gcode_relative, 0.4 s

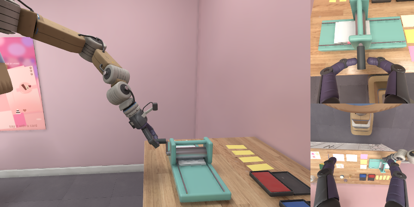R 283 28 542, 0 0 -100, 0 100 0, 126, tips 0 -74 146, 0 74 147. L 486 318 105, 57 0 -82, -1 -100 0, 21, tips 0 19 130, 0 -19 130. Camera 448 -283 376, 5 98 -19, 100 -5 -2

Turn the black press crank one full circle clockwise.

T1 G91 G1 X0.2 Y-0.3 Z0.0
T2 G91 G1 X-11.5 Y0.3 Z62.2 A0.0 B0.0 C0.0 S98.7
T2 M100 (thumb) 0.0 41.3 16.0
T2 M100 (index) 0.0 -46.7 17.3
